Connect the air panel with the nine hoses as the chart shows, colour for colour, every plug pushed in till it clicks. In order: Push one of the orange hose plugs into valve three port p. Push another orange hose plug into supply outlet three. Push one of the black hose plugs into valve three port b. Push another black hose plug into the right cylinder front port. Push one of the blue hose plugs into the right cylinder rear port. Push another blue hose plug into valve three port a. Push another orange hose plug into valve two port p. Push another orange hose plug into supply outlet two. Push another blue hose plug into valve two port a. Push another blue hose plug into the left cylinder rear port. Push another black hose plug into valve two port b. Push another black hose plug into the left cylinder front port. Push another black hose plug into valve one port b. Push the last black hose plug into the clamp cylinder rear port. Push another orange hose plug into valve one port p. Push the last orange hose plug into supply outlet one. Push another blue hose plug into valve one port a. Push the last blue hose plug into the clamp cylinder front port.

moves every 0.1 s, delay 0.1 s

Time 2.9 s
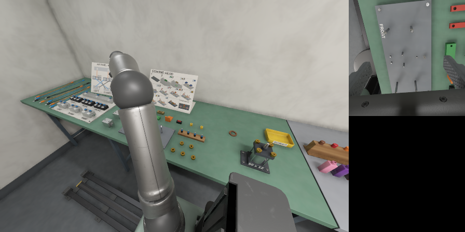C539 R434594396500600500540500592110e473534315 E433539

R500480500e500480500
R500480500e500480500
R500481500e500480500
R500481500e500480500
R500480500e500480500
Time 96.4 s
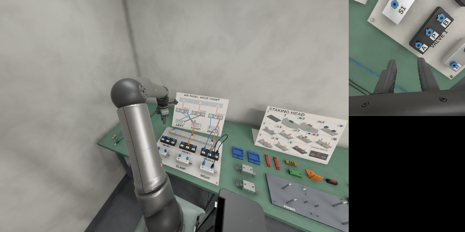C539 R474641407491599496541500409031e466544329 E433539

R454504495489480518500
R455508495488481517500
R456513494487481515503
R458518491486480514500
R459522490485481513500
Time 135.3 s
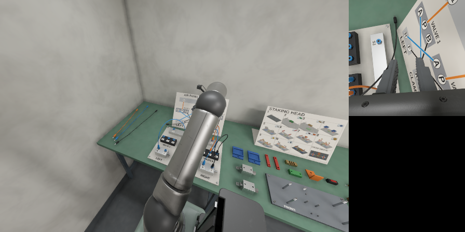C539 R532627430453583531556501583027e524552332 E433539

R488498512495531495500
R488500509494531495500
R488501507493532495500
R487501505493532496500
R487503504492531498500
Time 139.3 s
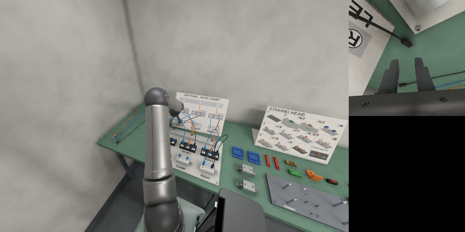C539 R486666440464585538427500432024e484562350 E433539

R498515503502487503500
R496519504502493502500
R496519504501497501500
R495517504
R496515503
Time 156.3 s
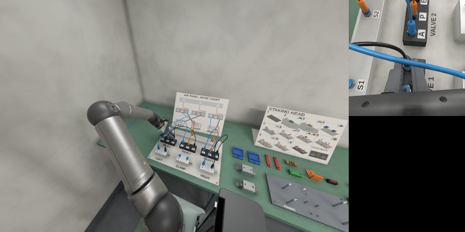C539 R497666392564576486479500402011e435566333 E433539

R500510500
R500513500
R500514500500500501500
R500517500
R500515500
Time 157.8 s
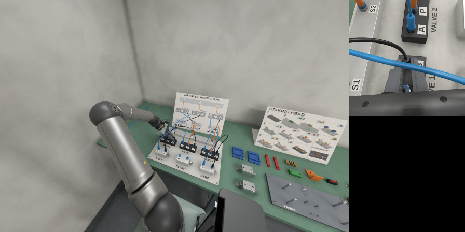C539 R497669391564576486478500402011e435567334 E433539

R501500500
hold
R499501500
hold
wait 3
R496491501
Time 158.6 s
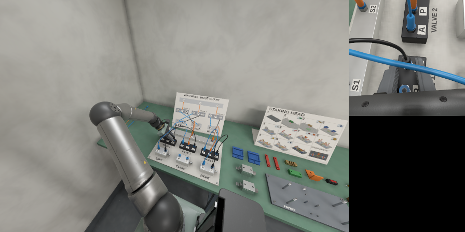C539 R497669391564576486478500402024e435567334 E433539

R490481502
R482469503500499500500
R474459503500498500504
R465456501500494500500
R459459500500492501504
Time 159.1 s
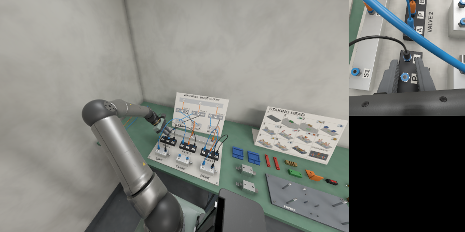C539 R487654393564576488481501402028e434558324 E433539

R456463502501497506500
R457465506502503512504
R462467515503508518500
R467470524504512521503
R473475533505513522500
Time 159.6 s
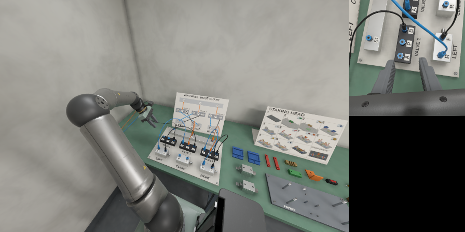C539 R464633397546588491479501402039e441549319 E433539

R477480538507513523504
R483488543508514524500
R488496547509514524500
R491504550511514523500
R494510550513514522500
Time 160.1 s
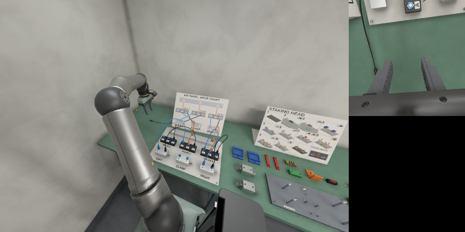C539 R454625420503600498454500411043e453553333 E433539

R495516550513514521500
R496523549513513519503
R496529541513511516500
R496532530511509513500
R497528519507507508500
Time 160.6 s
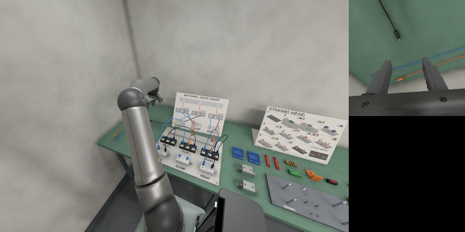C539 R450636444471593524435500424046e461559343 E433539

R498522510504504504500
R499512503
hold
hold
hold
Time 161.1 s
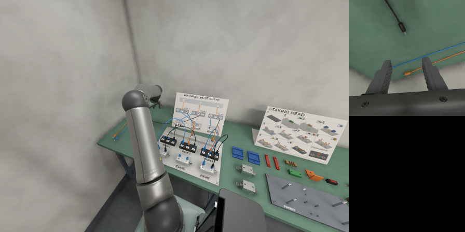C539 R449644448467590530432500427046e461561345 E433539

R500506502503497503493
R500513504505494506487
R501522506507490510500
R500529507510487513482
R501533509510487514500
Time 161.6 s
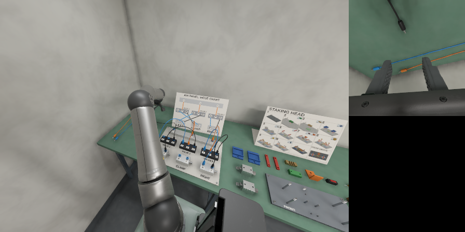C539 R449651450454582533441499419046e471564350 E433539

R500535508508488513478
R497537508507490512500
R494537508505493510500
R491536507503496506500
R489532506501498502500
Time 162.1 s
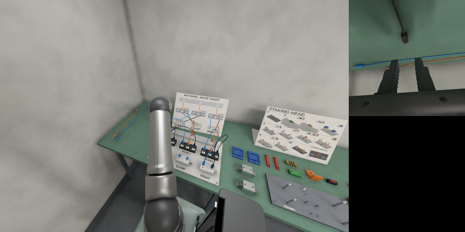C539 R447671455432565532457500410024e483583362 E433539

R491523505
R493515503
R497507502
R499502501501500500476
R500500500
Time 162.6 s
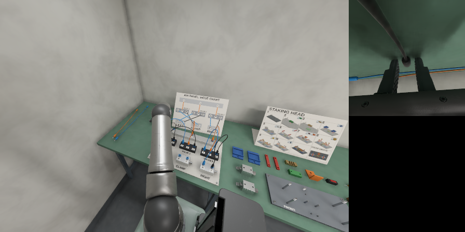C539 R444681457431565532458500409024e482589364 E433539

hold
hold
hold
hold
R501491500499500499500
R502481500498499497500
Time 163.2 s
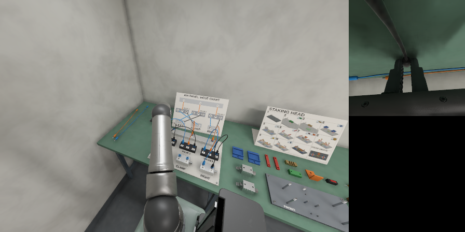C539 R444679456431565532458500409011e482588364 E433539

R504473499496494489500
R507471498493490481500
R509472495492487477500
R510475491492484475500
R509477488494483474500
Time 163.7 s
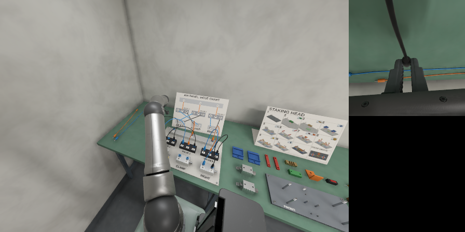C539 R448664454453588511477501403011e472585361 E433539

R506479486496483474500
R504481485497483474500
R503482484499483474500
R503482484501482474500
R502481485503482474500
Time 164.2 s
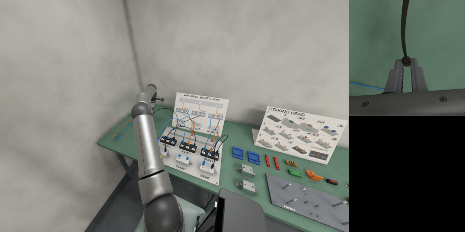C539 R451653446500600501510501401011e457582356 E433539

R501482485504482474500
R499481484506482475500
R498480484508482476500
R498478483509482476500
R496476481511482477500
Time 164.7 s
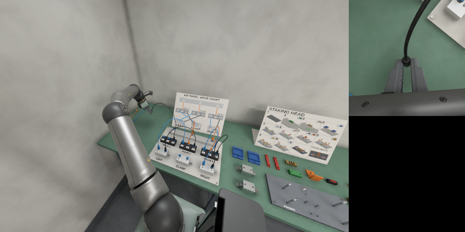C539 R450641438542588521543501410011e436571337 E433539

R493474477511482480500
R489470467507487488500
R487467458502493496500
R487467452500497499500
R487470449
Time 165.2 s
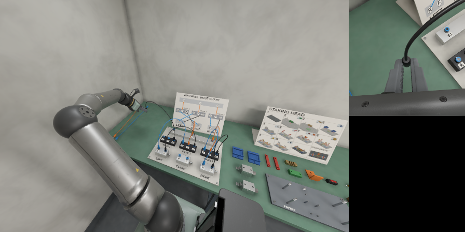C539 R444624418551576541561501421011e427554309 E433539

R488473447
R491477445
R496485442e514478450
R502494440
R510505442
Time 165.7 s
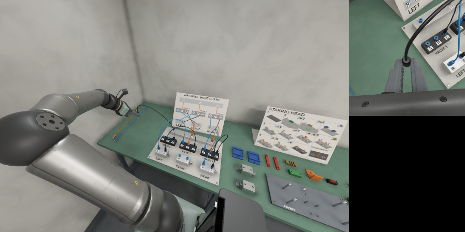C539 R441613387551576541561501421011e435540281 E433539

R517513445
R522517453
R525516462
R522509475
R516502485
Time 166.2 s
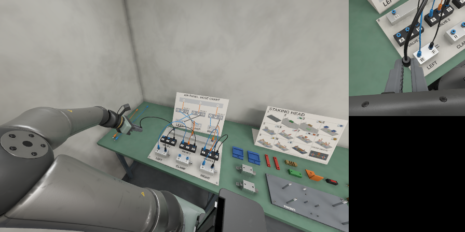C539 R453620365551576540561501421011e447533265 E433539

R508500493
hold
hold
hold
B499500500
B492499500
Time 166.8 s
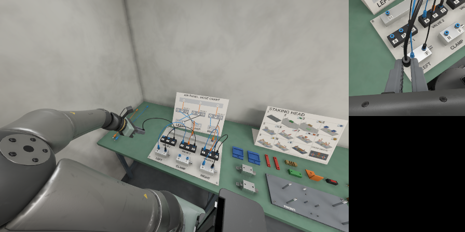C539 R455620363552576540561500421011e449532264 E433539

B479499500
B464500500
R501499499 B452499500
B446498500
B444498500
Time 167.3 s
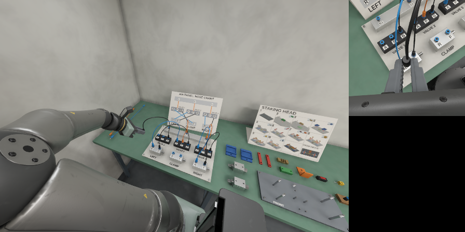C539 R455620363552576540561500421011e452532262 E433539

B447499501
B455499501
B467499500
B481500500
hold
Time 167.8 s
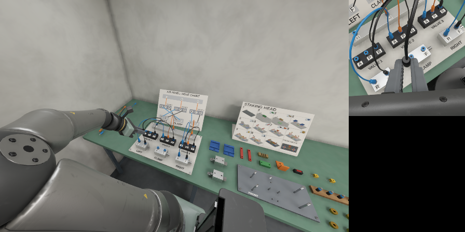C539 R455620363551576540561500421011e449532263 E433539

hold
B500500500
hold
hold
hold
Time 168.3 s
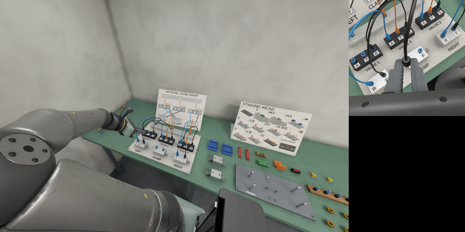C539 R455620363552576540561500421011e449532264 E433539

hold
R503509502
R506520505
R510532509
R513542512
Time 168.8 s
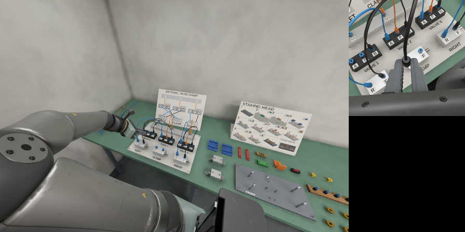C539 R456626364552576540561500421011e443535267 E433539

R516548514
R517549515
R515547513
R512541510
R508531505
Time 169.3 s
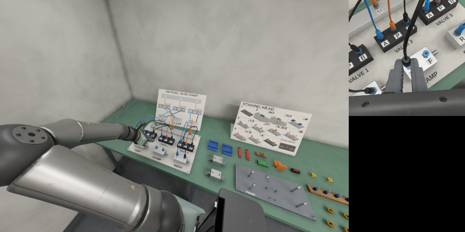C539 R465652372552575540561500421011e425548283 E433539

R504520502
R501509501
R500502500
R499500500
hold
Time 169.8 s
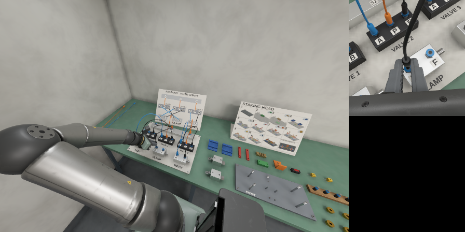C539 R467660373552576540561500421011e422551287 E433539

hold
R500504499
R500507499
R500507500
R500506500
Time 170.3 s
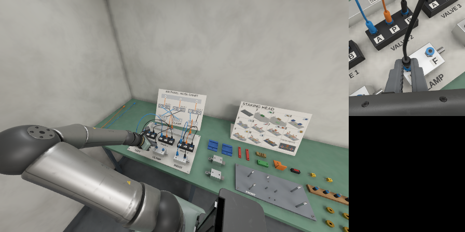C539 R467662373552576540561500421011e420553288 E433539

R501508500
R501509500
R500510500
R500513500
R500514500
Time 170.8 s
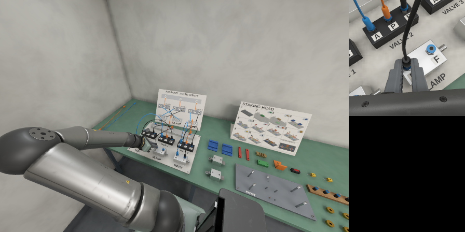C539 R467665373552575541561501421011e417557289 E433539

R500516500
R500516500
hold
hold
R500506500
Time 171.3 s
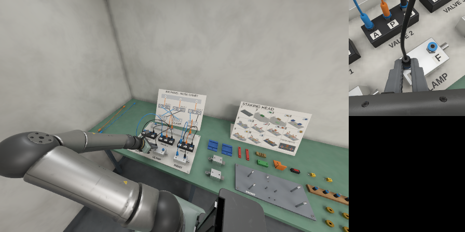C539 R466667373553574541561501421011e415559289 E433539

R500502500
R500500500
R500499500
hold
hold
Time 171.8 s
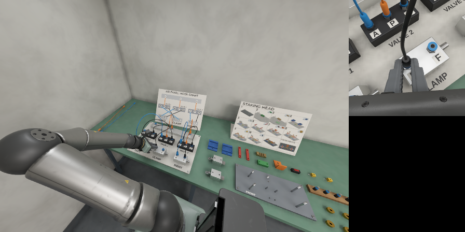C539 R467667373552576540561500421011e417557290 E433539

R500500500500500500513
hold
R500501500
hold
hold
